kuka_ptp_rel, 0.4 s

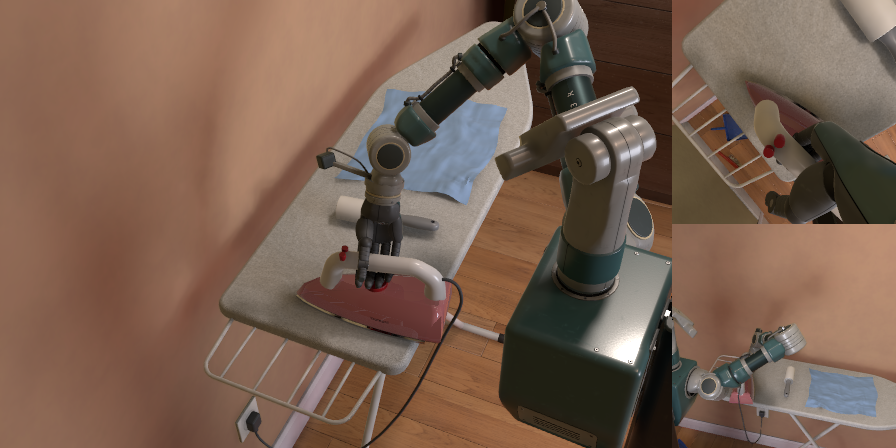R joints -45 133 27 117 133 -42 100, 429 -107 1002, -24 83 -50, 25 -45 -86, 34, tips 15 21 124, 21 70 126, 4 70 125, -12 72 122, -27 74 109. Torso joints 714. Camera -73 753 2094, 39 -61 -70, -87 -48 -6

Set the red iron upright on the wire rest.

PTP_REL {A1 -0.24, A2 0.12, A3 0.18, A4 0.08, A5 -0.26, A6 0.34, A7 -0.28}
GRIP(23.7)
SET_thumb({thumb_x 0.1, thumb_y 5.6, thumb_z 0.0})
SET_index({index_x 0.0, index_y 3.2, index_z -0.4})
SET_middle({middle_x 0.0, middle_y -6.3, middle_z 0.0})
SET_ring({ring_x 0.0, ring_y -6.4, ring_z 0.0})
SET_little({little_x -0.1, little_y -6.4, little_z 0.0})
